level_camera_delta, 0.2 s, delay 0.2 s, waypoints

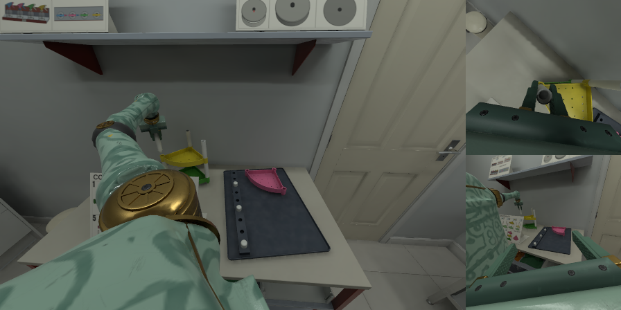R 345 254 -111, -40 7 91, 90 -17 41, 110. L -390 347 724, -19 92 36, 90 2 44, 22. Base. Head 66 32. Camera 637, 0 53 85, 100 0 0

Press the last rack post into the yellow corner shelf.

R500500500 L499503501500502501490 B500500500 E499500
